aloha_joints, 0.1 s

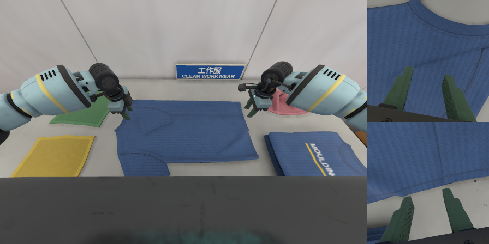R joints 94 50 -81 90 -103 83 -50, 546 -319 895, 7 0 -100, 100 -2 7, 41. L joints 96 46 -83 96 76 -83 -40, 529 258 900, 8 -1 -100, 100 0 8, 41. Torso joints 455. Base. Head 0 55. Camera 156 0 1359, 57 0 -82, 0 -100 0
[1.669, 0.811, -1.457, 1.680, 1.326, -1.457, -0.704, 0.37, 1.644, 0.874, -1.418, 1.565, -1.801, 1.447, -0.868, 0.37, 0.455, 0.000, 0.000, 0.000, -0.003, 0.960]

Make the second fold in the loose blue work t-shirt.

[1.647, 0.851, -1.455, 1.813, 1.321, -1.480, -0.614, 0.37, 1.628, 0.925, -1.419, 1.668, -1.802, 1.460, -0.816, 0.37, 0.455, 0.000, 0.000, 0.000, -0.003, 0.960]
